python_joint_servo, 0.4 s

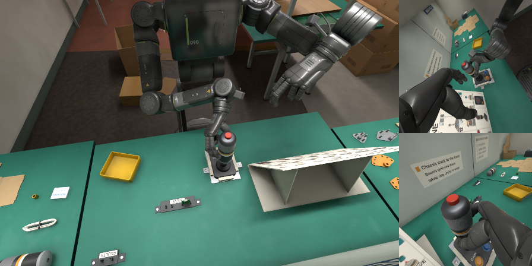R joints 46 6 -65 102 -14 -109 136, 512 2 137, 65 29 -70, 41 -91 0, 52, tips 15 12 125, 24 79 126, 6 79 125, -10 40 66, -21 39 59. L joints 70 41 -33 96 94 -100 -24, 460 193 320, 0 0 -100, -27 96 0, 75, tips 15 -2 124, 23 -92 125, 6 -92 125, -10 -40 66, -22 -39 59. Torso joints 315. Base. Camera 854 -130 734, -59 7 -81, 16 99 -2
right.servo_j([0.798, 0.108, -1.137, 1.783, -0.247, -1.909, 2.371])
right.gripper.move(0.052)
right.move_thumb(0.015, 0.012, 0.125)
right.move_index(0.024, 0.079, 0.126)
right.move_middle(0.006, 0.079, 0.125)
right.move_ring(-0.010, 0.040, 0.066)
right.move_little(-0.021, 0.039, 0.059)
left.servo_j([1.217, 0.714, -0.574, 1.681, 1.633, -1.741, -0.422])
left.gripper.move(0.075)
left.move_thumb(0.015, -0.002, 0.124)
left.move_index(0.023, -0.092, 0.125)
left.move_middle(0.006, -0.092, 0.125)
left.move_ring(-0.010, -0.040, 0.066)
left.move_little(-0.022, -0.039, 0.059)
torso.move(0.315)
base.move(0.000, 0.000, 0.000)

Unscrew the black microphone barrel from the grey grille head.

right.servo_j([0.805, 0.362, -1.118, 1.947, 0.000, -1.497, 2.149])
right.gripper.move(0.034)
right.move_thumb(0.017, 0.042, 0.119)
right.move_index(0.022, 0.065, 0.124)
right.move_middle(0.006, 0.066, 0.122)
right.move_ring(-0.010, 0.040, 0.062)
right.move_little(-0.021, 0.039, 0.056)
left.servo_j([1.215, 0.713, -0.575, 1.679, 1.632, -1.740, -0.425])
left.gripper.move(0.076)
left.move_thumb(0.015, -0.001, 0.124)
left.move_little(-0.021, -0.039, 0.059)
